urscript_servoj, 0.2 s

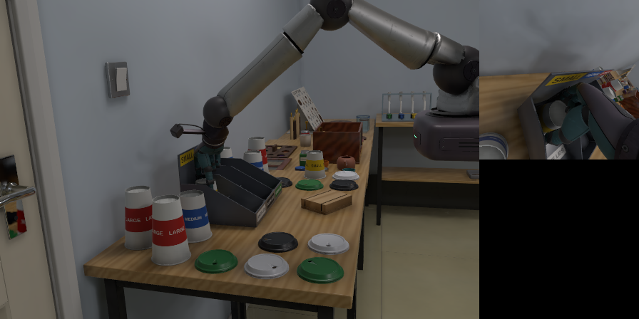R joints -25 64 -11 67 -39 44 98, 694 109 99, -1 -1 -100, 64 -76 0, 53, tips 15 0 125, 15 93 126, 6 43 74, -10 40 66, -21 39 59. Torso joints 762. Base. Camera 229 1168 427, 31 -92 -22, -95 -31 -5
servoj([-0.4307, 1.1137, -0.1837, 1.1704, -0.6785, 0.7631, 1.7091])
rq_move(113)
set_thumb([0.015, 0.000, 0.125])
set_index([0.015, 0.093, 0.126])
set_middle([0.006, 0.043, 0.074])
set_ring([-0.010, 0.040, 0.066])
set_little([-0.021, 0.039, 0.059])
set_torso([0.762])
set_base([0.000, 0.000, 0.0000])

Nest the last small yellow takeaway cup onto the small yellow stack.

servoj([-0.4292, 1.0836, -0.1805, 1.1822, -0.6743, 0.7764, 1.6932])
rq_move(112)
set_thumb([0.015, 0.000, 0.124])
set_index([0.015, 0.093, 0.125])
set_ring([-0.010, 0.040, 0.065])
set_little([-0.022, 0.039, 0.059])
